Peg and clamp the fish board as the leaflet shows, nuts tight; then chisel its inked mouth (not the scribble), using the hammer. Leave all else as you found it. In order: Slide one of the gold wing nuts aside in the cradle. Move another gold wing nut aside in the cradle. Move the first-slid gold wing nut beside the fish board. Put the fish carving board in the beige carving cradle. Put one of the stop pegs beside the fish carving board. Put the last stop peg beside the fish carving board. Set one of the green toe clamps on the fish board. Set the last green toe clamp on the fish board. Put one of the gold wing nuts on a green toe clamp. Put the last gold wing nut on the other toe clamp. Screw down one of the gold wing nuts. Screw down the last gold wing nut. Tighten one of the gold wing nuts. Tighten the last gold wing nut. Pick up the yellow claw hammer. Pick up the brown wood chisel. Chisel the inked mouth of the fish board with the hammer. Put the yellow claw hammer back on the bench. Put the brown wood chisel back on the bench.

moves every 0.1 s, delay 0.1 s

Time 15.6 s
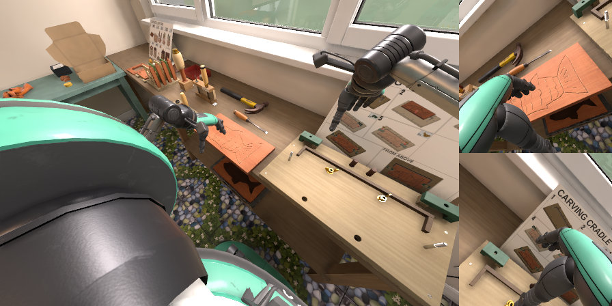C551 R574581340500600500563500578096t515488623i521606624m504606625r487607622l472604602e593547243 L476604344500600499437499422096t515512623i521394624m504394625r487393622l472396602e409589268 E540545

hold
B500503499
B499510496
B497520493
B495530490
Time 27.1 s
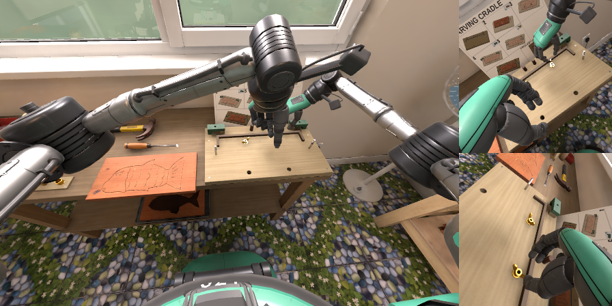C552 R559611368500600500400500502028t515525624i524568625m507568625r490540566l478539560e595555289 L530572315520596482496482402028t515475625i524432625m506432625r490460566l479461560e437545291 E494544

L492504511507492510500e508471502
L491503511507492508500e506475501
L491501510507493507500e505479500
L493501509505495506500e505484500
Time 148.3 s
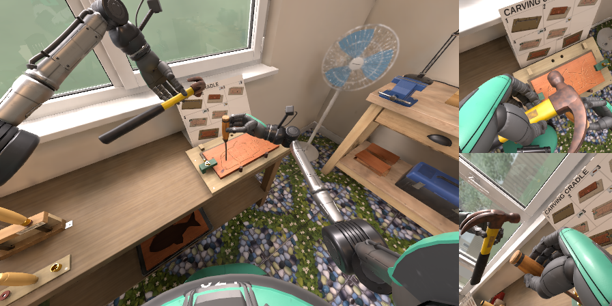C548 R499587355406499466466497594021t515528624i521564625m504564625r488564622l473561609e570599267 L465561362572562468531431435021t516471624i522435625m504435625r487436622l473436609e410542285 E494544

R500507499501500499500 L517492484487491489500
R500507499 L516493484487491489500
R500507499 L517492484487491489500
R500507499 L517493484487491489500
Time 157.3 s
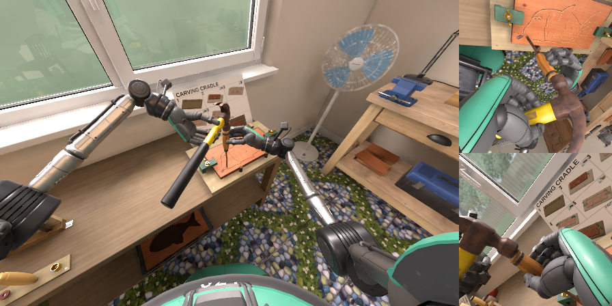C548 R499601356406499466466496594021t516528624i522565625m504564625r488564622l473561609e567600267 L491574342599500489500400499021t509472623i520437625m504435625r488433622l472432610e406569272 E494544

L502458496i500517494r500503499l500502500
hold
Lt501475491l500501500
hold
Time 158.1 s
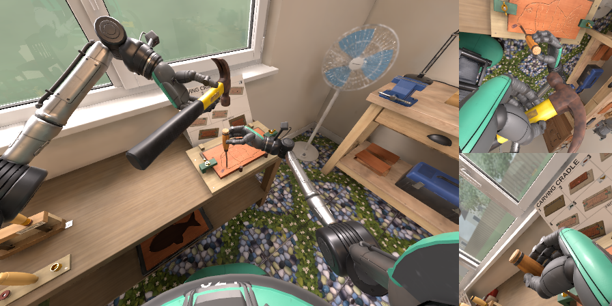C548 R499601356406499466466496594021t516528624i522565625m504564625r488564622l473561609e566600267 L491549342599501490501400498021t514470624i521434626m504435625r488435622l473436609e406558278 E494544

Lt498476491i498519493l501501500
hold
Lt497477492
L499499500
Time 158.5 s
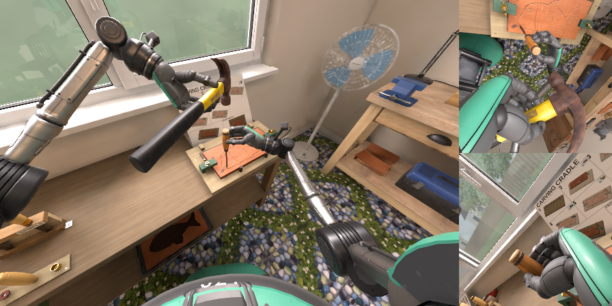C548 R499601356406499466466496594021t516528624i522565625m504564625r488564622l473561609e566600267 L491549342599501490501400498021t513470624i521434626m505434625r488435622l473435610e406558278 E494544

Rt498524492m501491497 L497499501
L496499501i500517494
hold
L499537501
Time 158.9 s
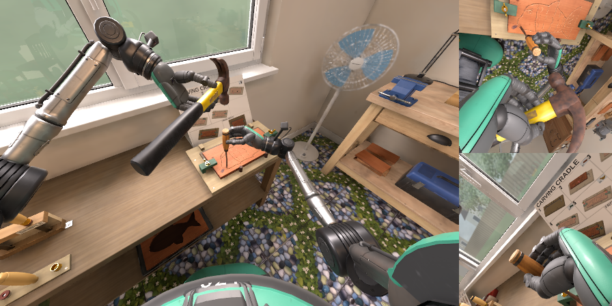C548 R499601356406499466466496594022t516528624i522565625m505564625r488564622l473561609e566600267 L490549343599501490501400498021t511471624i520435625m504435625r488435622l473435610e405558278 E494544

L500606502
L500584500t499475491
L499461499
L500394499t510474491i500513496m500508497l500505499e500456523
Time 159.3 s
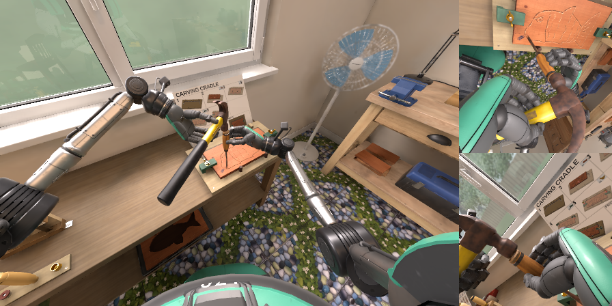C548 R499600356406499466466496594022t516528624i522565625m505564626r488564622l473561609e567600267 L490577342599500489500400499021t508472624i520437625m505435625r488433622l473432610e405569272 E494544

L503426496t508475491i500516495l500503499
hold
Lt502475490i499518494r500502499l499502500
L498537503
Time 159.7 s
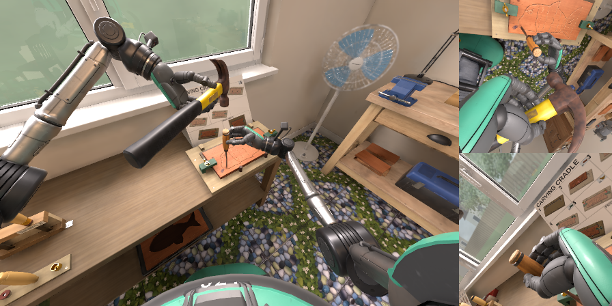C548 R499601356406499466466496594022t516528624i522564625m505564626r488564622l473561609e566600267 L490549343599501490501400498021t514470624i521433626m504434625r488435621l473436609e405558278 E494544

L499605503t500476491l500501500
L499583500t500476491m500509497l501502499
L500461498e499484507
L501394499t510474491i500514496m500508497l500505499e500456522
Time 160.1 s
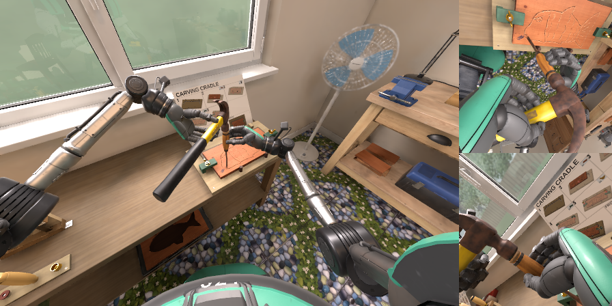C548 R499601356406499466466496594021t516528624i522565625m505564626r488564622l473561609e567600267 L490576343599501489501400499021t512471623i520435626m504435625r488434621l472435609e405569272 E494544

L502427496t506476491i500518494m500510496l500502500
L501483498
Lt501477491m500508497r500501500l500501500
L499537502
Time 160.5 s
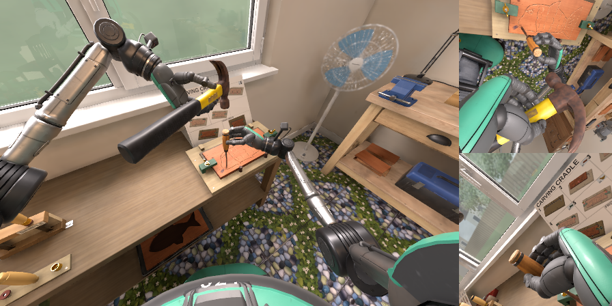C548 R499601356406499466466496594022t515528624i522564625m505564626r488564622l473561609e566600267 L489550343599501490501400498021t515469623i520432626m504434626r488435621l473436609e405558278 E494544

Rm500492497 L500606502t499477492i500520494m501509497r500502500
L500583500
L500461499
L500395499t508474491i500515495r501505498l500504499e500456523
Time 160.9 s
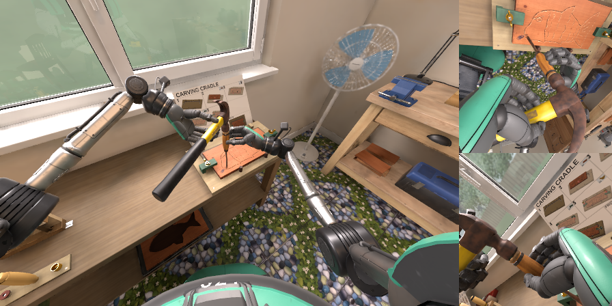C548 R499601356406500466466496594022t515528624i522565625m505564626r488564622l473561609e566600267 L490576343599501489501400499021t513471624i520435626m504434625r487434622l472435609e405569272 E494544

L502428496t505477491
L501482498
Lt501478492m500508497r500501500l500501500
R499503500 L499537502
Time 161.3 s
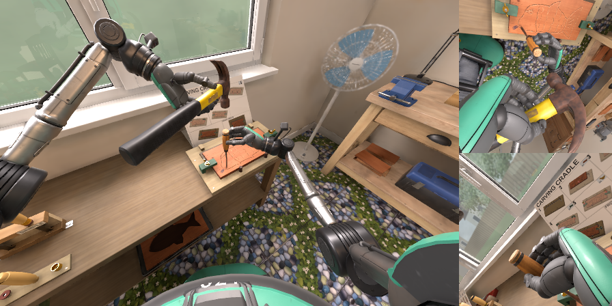C548 R499601356406499466466496594022t515528624i522565625m505564626r488564622l473561609e566600267 L489550343599501490501400498021t515469624i520433626m504434626r488435621l473436609e405558278 E494544

L499605502t499479492i500519494m500509497
L500583500
L500461499
L500395499t507476492i499514495r500505498l500503500e500456523
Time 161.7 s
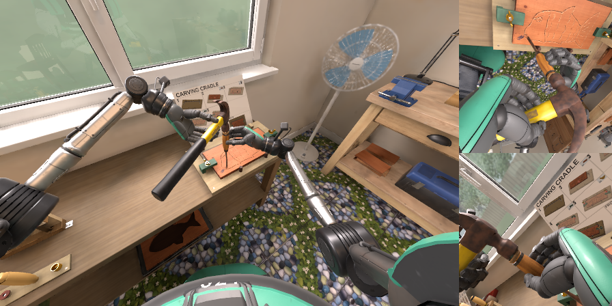C548 R499601355406499466466496594022t515528624i522565625m505564626r488564622l473561609e567600267 L490577343599500489500400498021t511471623i521435626m504434626r488432622l472431609e406569272 E494544

L502427496
Lt502477491i499518494r500502499l500502500
hold
Rt500524492 L498537502t500477491i500520493r500501500
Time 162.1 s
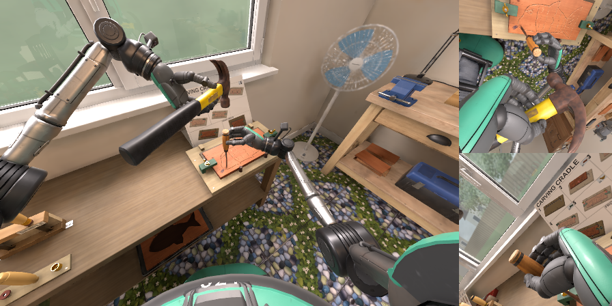C548 R499601356406499466466496594022t515528624i522565625m505564626r488564622l473561609e566600267 L489549343599501490501400498021t516469623i521432626m504434626r488435621l472434609e405558278 E494544

L499606503
L500583501t499475491i499520494l500501500
L500461498
L501394499t507474491i499516495m500510496r501505499l501505499e500456523
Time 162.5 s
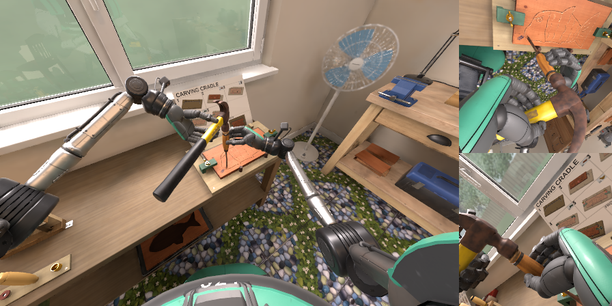C548 R499601355406499466466496594022t515528624i522565625m505565626r488564622l473561609e567600267 L490577343599500489500400498021t511471623i522436625m504434626r487432622l472431610e406569272 E494544

L502427496
L501481498t501477491m501509496l500501500
hold
L499536502t499478492i499519494m501509497l499500500
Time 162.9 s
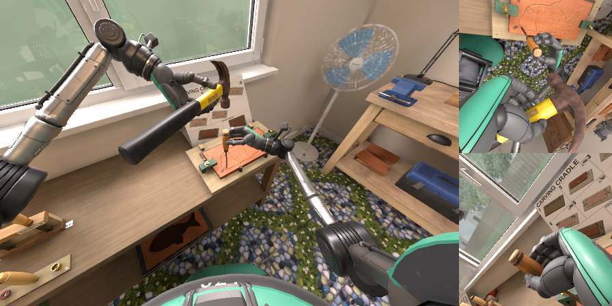C548 R499601356406499466466496594022t515528624i522565625m505565626r488564622l473561609e566600267 L489550343599501490501400498021t516469624i521432626m503434626r488435622l473436609e405558278 E494544

L500605503
Rt501524492 L500583500
L500461498
L500395499t507476492i499513496m500508497l501505499e500456523
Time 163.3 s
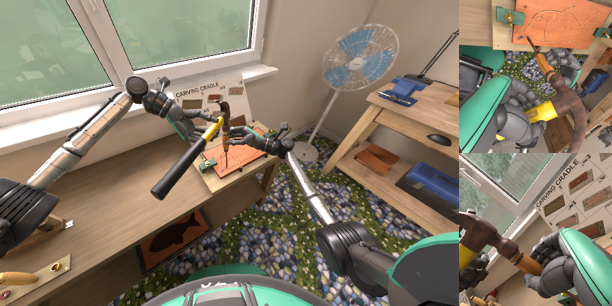C548 R499601355406499466466496594022t515528624i522565625m505565626r488564622l473561609e567600267 L490577343599500489500400498021t511471624i521435626m504434626r488432622l472431610e406569272 E494544

L502427496t503479492i499517494m500510496r500504499
L501481497
hold
L499537502t499478491i500520494
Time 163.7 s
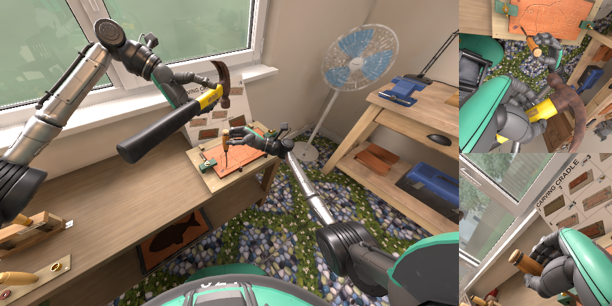C548 R499601356406499466466496594022t515528624i522565625m505565626r488564622l473561609e566600267 L489550343599501490501400498021t516469623i521432626m503434626r488435622l473436609e405558278 E494544

L499606503t499476491i500521494r500503499
L500583501t499475490
L500461499t499474490
L501395499t506474490i498516494l500503500e500456523
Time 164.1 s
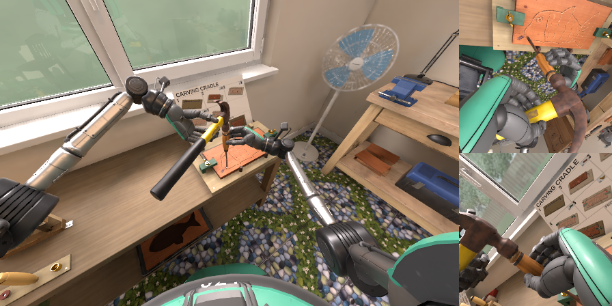C548 R499601356406500466466496594022t515528624i522565625m505565626r488564622l473561609e566600267 L489576343599501489501400499021t514471624i522434626m504434626r488434622l473435609e406569272 E494544

L502427496t504476491r500504499l500502500
L501481497t502477491i499518494l500501500
hold
hold
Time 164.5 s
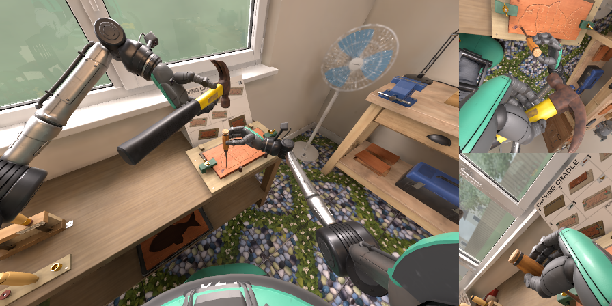C548 R499601356406499466466496594022t515528624i522565625m505565626r488564622l473561609e566600267 L489549343599501490501400498021t516469623i521432626m503434626r487434622l472435609e405558278 E494544

Lt500477492l500501500
R501502499
R501497499 Lt499478492
R501492499500501500500
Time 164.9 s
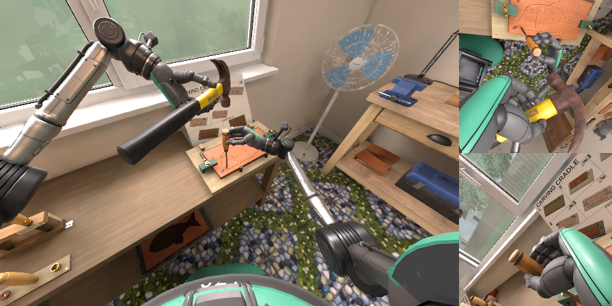C548 R499601355406500466466496594022t515528624i522565625m505565626r488564622l473561609e566600267 L489549343599501490501400498021t516469623i521432626m503434626r487434622l473435609e406558278 E494544

R500492498501506500500t503524492r500497499
R499496497501511500500 Lt498477491l500501500
R499498496500516500500e503511472
R499499496500519501500e509509470
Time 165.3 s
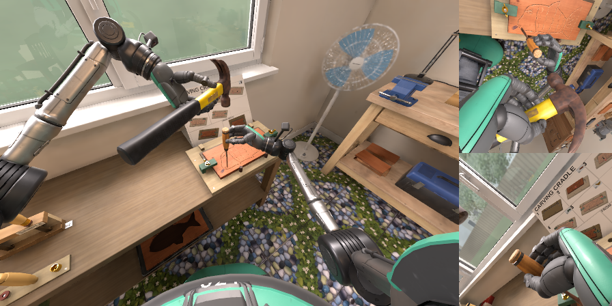C548 R499599355404500474474495596022t515528624i522565625m505564626r488564622l473561609e567602262 L490549342599501490501400498021t515469624i521432626m503434626r487434622l472435609e405558278 E494544

R499500495501520501500e507508469
R499499495501520500500e499508469
R498499495500520500500e498507472
R498499496500519501500e502504477 Lt497478491l501502500
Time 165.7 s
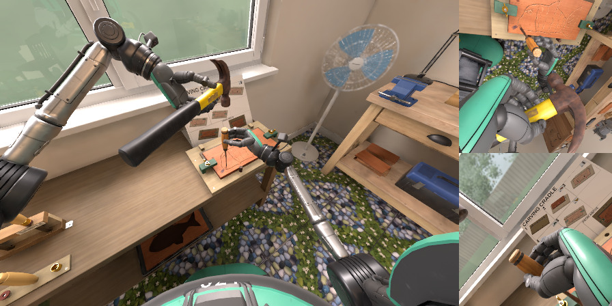C548 R498599355400500502502495600022t515528624i521565625m505564626r488564622l473561609e569606249 L489549343599501489501400498021t515469623i521432626m503433626r487434622l472435609e405558278 E494544

R498499496501517501500e506501484
R499499497501513500500
R500499498500508500500
hold
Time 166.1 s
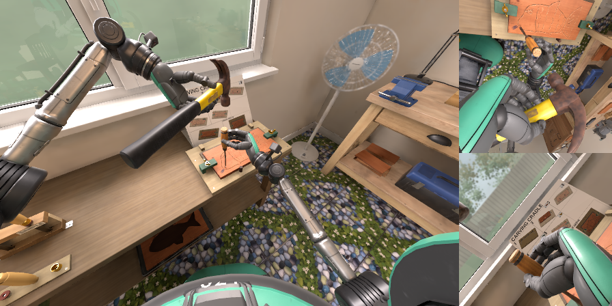C548 R498599355403500526526494596022t515528624i521565625m505564626r488564622l473561609e571607242 L490549343599501489501400498021t514469623i521433626m503433626r487434622l473435610e405558278 E494544

hold
hold
R500501501
R501503502
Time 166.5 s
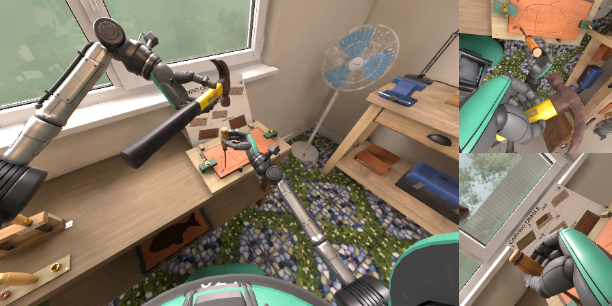C548 R498599355404500529529495596022t515528624i521565625m505564626r488564622l473561609e570607240 L490549343599501490501400498021t514469623i521433626m503433626r487434622l473435610e406558278 E494544

R501503501
R500503500
R500503499 Lt496477491
R500503499
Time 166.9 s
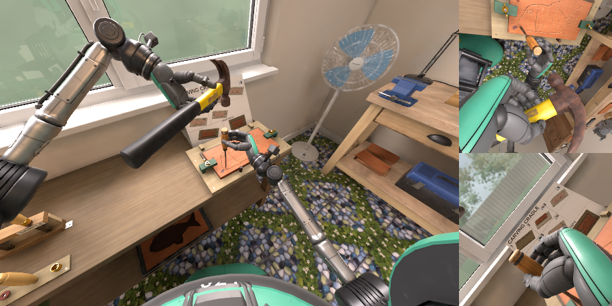C548 R498600355404500529529495596022t515528624i521565625m505564626r488564622l473561609e571607241 L489549343599501490501400498021t514469623i521433626m503433626r487434622l473435610e405558278 E494544

hold
hold
hold
L497498502
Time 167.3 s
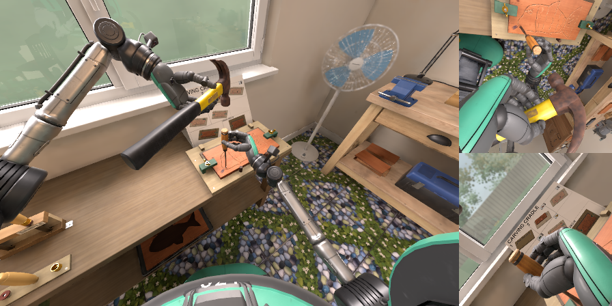C548 R498601355404499529529494596022t516528624i522565625m505564626r488564622l473561609e570607241 L489549343599501490501400498021t514469623i521433626m503433626r487434622l472435610e405558278 E494544

L494498504
L495498503
L498510501
L500570501
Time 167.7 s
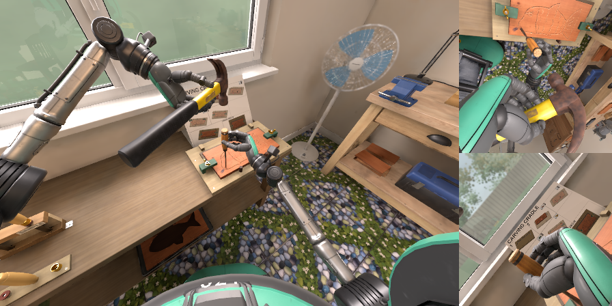C548 R498601355404499529529494596022t516528624i522565625m505564626r488564622l473561609e570607241 L488549344599501489501400498021t513469623i521433626m503433626r487434622l472435610e405557278 E494544

L500613501
L499530499t497476491i500516495m501508497l501503499
R499501500 L500412499e500465518
L502400498t509475492i499514495m501509497l500504499
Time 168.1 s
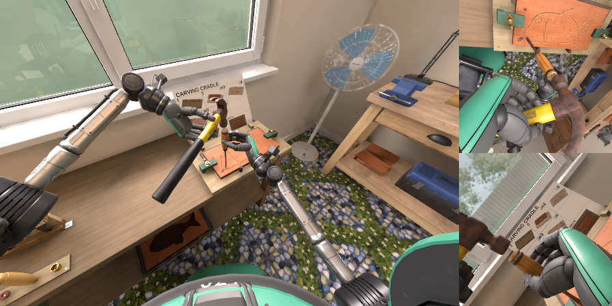C548 R498601355404499529529494596022t516528624i522565625m505564626r488563621l473561609e571607241 L488567344599500490499400498021t509471623i522435626m504434625r487433622l473432610e406568272 E494544

L503457496i498516495
hold
L498510501t502476491i499518494
L498570502
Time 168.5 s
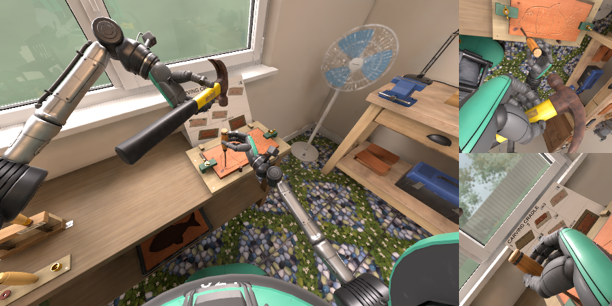C548 R498601355404499529529494596022t516528624i522565625m505564626r488564621l473561609e570607241 L488550344599501490501400498021t514470624i521433626m504434626r487434622l473434609e405558278 E494544

L499613501t499478492l500501500
L500530499e498511493
L501411499t499478492e500464519
R501501499 L502399498t509476492i499514495l500503500e501458522
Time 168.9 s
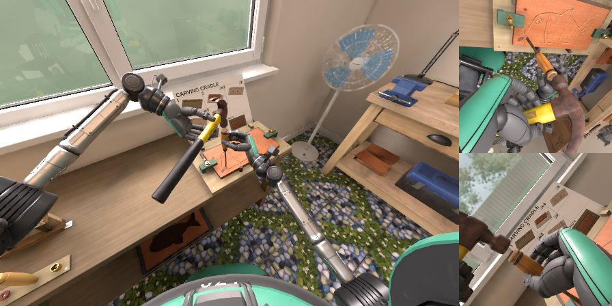C548 R498601355404499529529494596022t516528624i522565625m505564626r488564621l473561609e571607241 L488567344599500490499400498021t510471624i521435625m504434626r487433622l473432609e406568272 E494544

L503458496
Lt505475491i500516495l500501500
L498510501
L498570502t500476491i500520493l500502500
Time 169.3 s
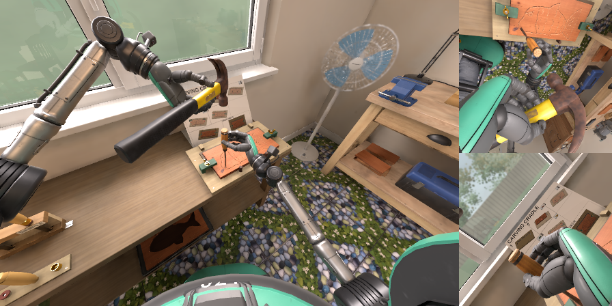C548 R498601355404499529529494596022t516528624i522565625m505564626r488564621l473561609e570607242 L488549344599501490501400498021t514470623i521433626m504434626r487435622l473434609e405557278 E494544

L499613501
L500530499
R501502499 L501411499t499477491m500510496l501502499e500464519
Rt500524491i499484494m499492497r500498500 L502399498t509475491i499515495l500504499
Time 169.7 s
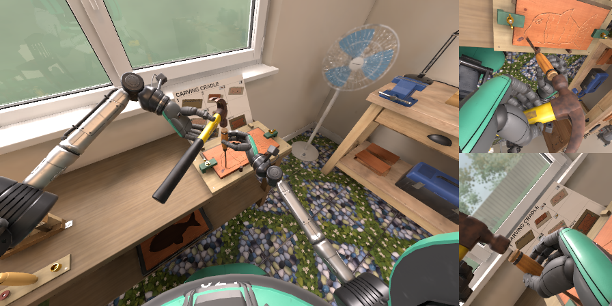C548 R498601355404499529529494596022t517528624i522565625m505564626r488564621l473561609e571607241 L488567344599500490499400498021t510471623i522435625m504434626r487433622l472432610e406568272 E494544

L502458496
R500502500 L500496499t505473490i498516495m500508497
L499510502
L499570503t501475491i499520493l500501500
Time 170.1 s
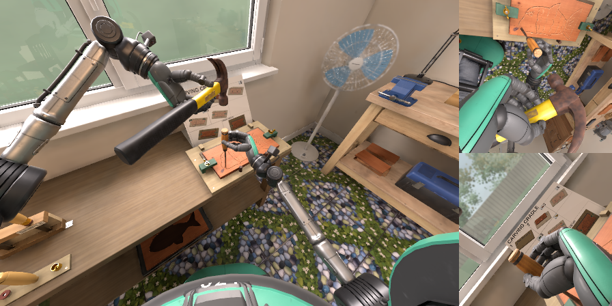C548 R498601355404499529529494596021t516528624i522565625m504564626r488564622l473561609e570607241 L488549344599501490501400498021t514470623i521433626m504434625r487434622l472434609e405557278 E494544

L500614501
L500530499t500476491m501509497l500501500
L500412499e500464518
Rt499525491r500497499 L501400498t509475491i498515495l500503500
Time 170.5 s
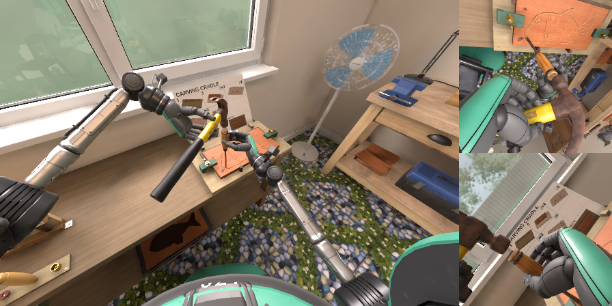C548 R498601355404499529529494596021t517528624i522565625m504564626r488564622l473561609e571607241 L488567344599500490499400498021t510471623i522435625m504434625r487433622l472432609e406568272 E494544

L502458496t505474491i498517495l500501500
R500502499
L499510502t503476491i499518494l500502500
L499570503t501477491i500520493
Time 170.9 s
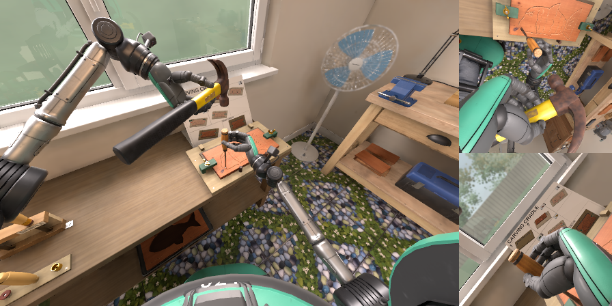C548 R498601356404499529529494596021t516528624i522565625m504564626r487563622l473561609e570607242 L488550344599501490501400498021t514470623i521433626m504434626r487434622l472434609e405558278 E494544

L500613501t500478492l500502500
L500530499i499518494l500502500
L500412499e499464519
R501502499 L501400499t508476492i498514495l501504499
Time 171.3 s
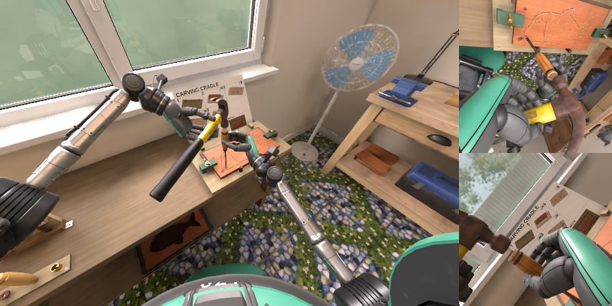C548 R498601355404499529529494596021t516528624i522565625m504564626r487563622l473561609e570607241 L488567344599499490499400498021t511471624i521435626m504434626r487433622l472433610e406569272 E494544

L502458496t505476492i499516495l500502499
hold
L498510501t502476491i500518494l500501500
L498571503t500477492l500501500
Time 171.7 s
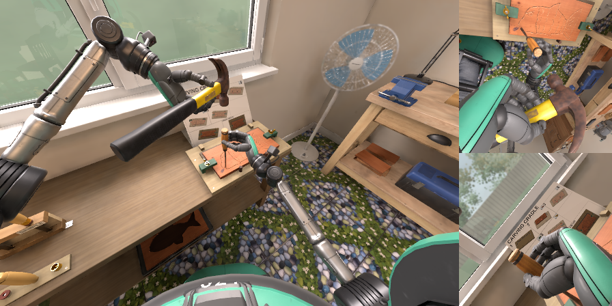C548 R498601355404499529529494596021t516528624i522565625m504564626r487563622l473561609e570607242 L488549344599501490501400498021t514470624i521433626m504434626r487435621l472436609e405558278 E494544

L500613502
Rt498525491 L500530499t499477492m500508497
L501412499e500464518
L501400499t508476492i498514496l500503500
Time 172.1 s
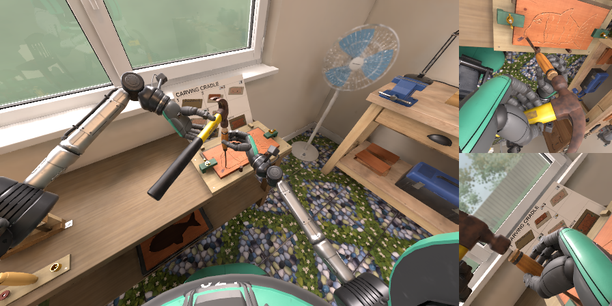C548 R498601355404499529529494596021t516528624i522565625m504564626r487563622l473561609e571607241 L488567344599500490499400498021t511471624i522435625m504434626r487433622l472433609e406568272 E494544

L502457497t505476491i498516495l500501500
L500496499
L499510501t502477492i500518494l500502500
R499503500 L499571503
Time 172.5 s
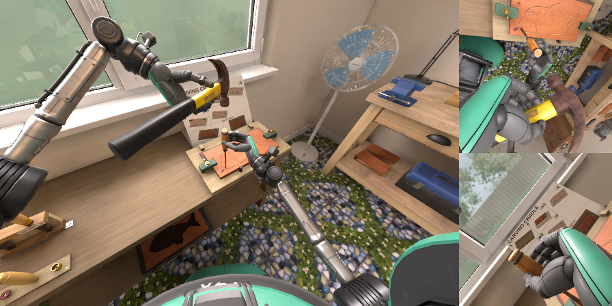C548 R498601356404499529529494596021t516528624i522565625m504564626r487563622l473561609e570607242 L488550344599501490501400498021t514470623i520433626m504434626r487435622l472435609e406558278 E494544

L500614502
R500503500 L500530499t500477492l501502500
L500411498e499464518
L501400499t508476492i499514495l501505499
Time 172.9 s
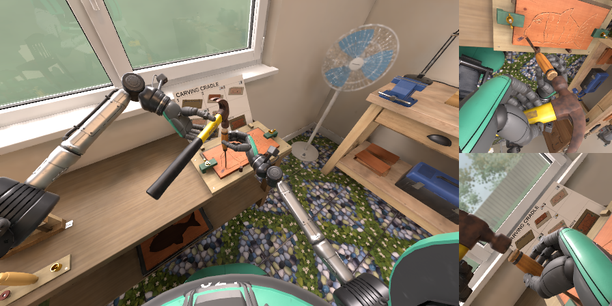C548 R498601355404499529529494596021t516528624i522565625m504564626r487563622l473561609e570607241 L488575344599500489500400499021t509471624i522436626m504434626r487432622l472431610e406569273 E494544

L502458497t504476491i498517494l500502499
hold
Lt501477491i499518494l499500500
Lt500476491i500520494m500509497
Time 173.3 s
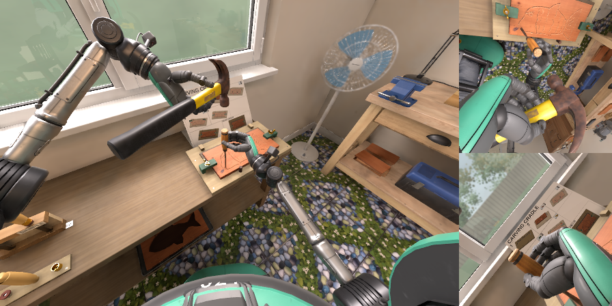C548 R498601356404499529529494596021t516528624i522565625m504564626r487563622l473561609e569607242 L488549344599501490501400498021t514470624i520433626m504434625r487435621l473436609e405558279 E494544

hold
L500498501
L498499504
L497499505t499477491i499520493m501510496l501501500
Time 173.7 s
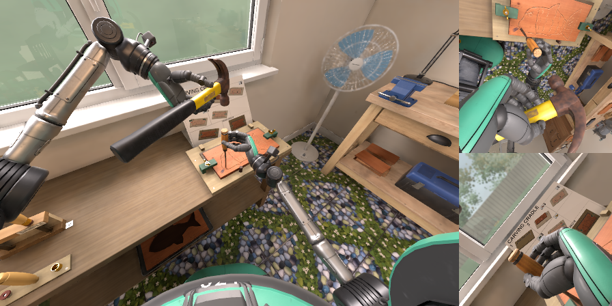C548 R498601356404499529529494596021t516528624i522565625m504564626r487563622l473561609e570607242 L487549344599501490501400498021t513470623i522433626m504434626r487434622l472435609e406558278 E494544

Rt497524492r501496499
L499537502
L500606502t499478492i499518494
L499584500t499476491m500509497l500501500
